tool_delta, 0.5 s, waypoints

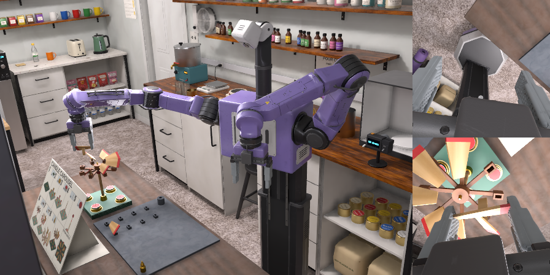R -572 688 1664, -1 100 0, -100 -1 -9, 63. L 101 630 1164, 0 100 0, -91 0 41, 94. Base. Camera 987, -2 38 93, 100 7 0

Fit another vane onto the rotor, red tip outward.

R466526549500500529489 L500500500 B500500500
